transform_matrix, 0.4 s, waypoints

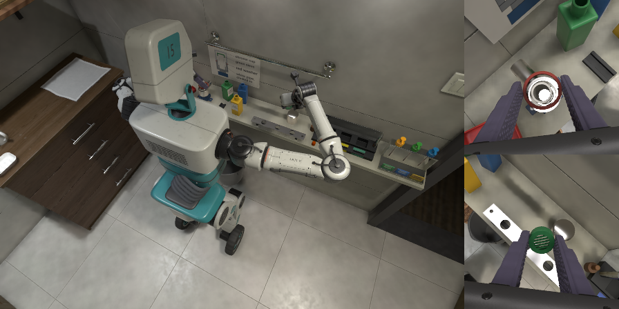R 447 -287 206, 43 30 -85, 57 -82 0, 36. L 499 221 112, 38 -27 -88, -59 -81 0, 56. Base. Camera -382 -472 1111, 45 28 -85, 45 -89 -6
right matrix: 0.694 0.574 0.435 0.447 0.486 -0.819 0.304 -0.287 0.530 0.000 -0.848 0.206; gripper: 0.036
left matrix: 0.714 -0.588 0.379 0.499 -0.521 -0.809 -0.274 0.221 0.468 -0.002 -0.884 0.112; gripper: 0.056
base: 0.000 0.000 0.000

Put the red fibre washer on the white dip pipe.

right matrix: 0.694 0.574 0.434 0.447 0.486 -0.819 0.304 -0.287 0.530 0.000 -0.848 0.205; gripper: 0.030
left matrix: 0.715 -0.588 0.380 0.496 -0.520 -0.809 -0.273 0.223 0.468 -0.002 -0.884 0.106; gripper: 0.054
